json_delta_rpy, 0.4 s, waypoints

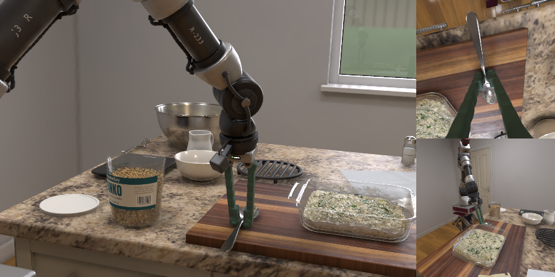R 483 -344 38, 25 0 -97, 0 100 0, 6. Camera -476 -583 415, 93 30 -22, 31 -95 3

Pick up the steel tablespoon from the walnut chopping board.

{"arm": {"position": {"x": -15.2, "y": 37.6, "z": 106.2}, "rotation": {"roll": 0.3, "pitch": 19.2, "yaw": 17.1}, "grip": 0.00}}
